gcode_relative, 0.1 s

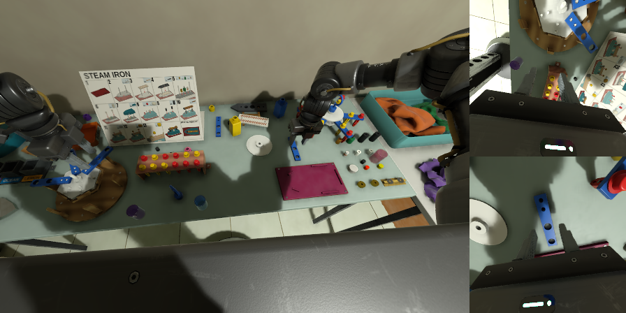R 542 -299 870, 0 0 -100, 1 -100 0, 44. L 410 400 1032, 0 -1 -100, 100 3 0, 44. Base. Camera 120 -5 1449, 54 -4 -84, -7 -100 0

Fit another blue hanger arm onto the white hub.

T1 G91 G1 X0.1 Y0.0 Z-3.1
